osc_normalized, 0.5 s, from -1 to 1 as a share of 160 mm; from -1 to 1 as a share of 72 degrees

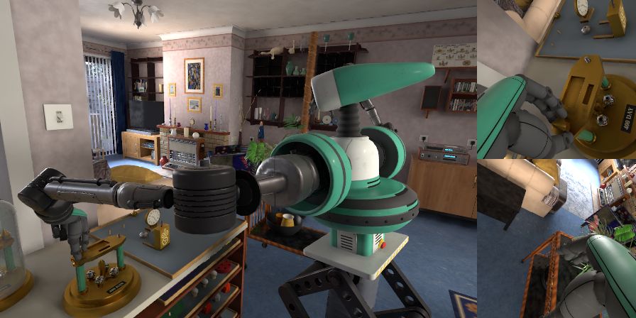R 381 -426 1282, -1 -1 -100, 100 -1 -1, 96, tips 15 -12 123, 21 106 124, 4 106 125, -13 107 122, -28 104 102. L 397 620 958, -1 0 -100, -90 43 1, 19, tips 19 -28 125, 24 -61 125, 6 -63 125, -9 -40 60, -21 -40 54. Base. Camera -278 738 1332, 71 -67 -22, -68 -73 4

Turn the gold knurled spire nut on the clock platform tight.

[0.000, 0.000, 0.000, 0.000, 0.000, 0.000, -1.00, 0.000, 0.000, 0.000, 0.000, 0.000, 0.000, 0.000, 0.000, 0.000, 0.000, 0.000, 0.000, 0.000, 0.000, 0.000, 0.003, 0.011, 0.010, 0.000, -0.001, 0.623, 0.49, -0.007, 0.024, -0.004, 0.001, -0.029, 0.001, 0.000, -0.017, 0.001, -0.002, 0.000, 0.013, 0.002, 0.003, 0.014, 0.000, 0.000, 0.000]
